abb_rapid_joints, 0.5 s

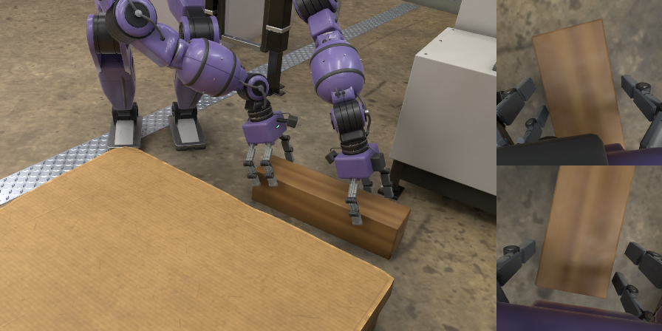R joints 78 -5 -91 51 10 -49 -119, 375 310 83, 26 30 -92, 73 -69 -2, 128. L joints 41 42 -6 67 17 -46 61, 556 497 82, 28 29 -92, 71 -70 0, 128. Torso joints 23. Camera 1447 -37 836, -81 20 -55, 20 98 6
T_ROB_R: MoveAbsJ [77.9,-5.3,-90.9,50.6,10.3,-48.7,-119.3], vmax, fine, tool0;
T_ROB_R: g_MoveTo 128.0;
T_ROB_L: MoveAbsJ [40.6,42.1,-6.0,66.8,17.4,-45.6,60.9], vmax, fine, tool0;
T_ROB_L: g_MoveTo 127.9;
Set_torso [23.0];

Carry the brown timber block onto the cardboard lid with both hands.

T_ROB_R: MoveAbsJ [76.8,-10.5,-91.2,37.5,10.3,-40.7,-120.4], vmax, fine, tool0;
T_ROB_L: MoveAbsJ [44.3,40.2,-7.0,57.8,17.1,-40.4,59.1], vmax, fine, tool0;
T_ROB_L: g_MoveTo 128.0;
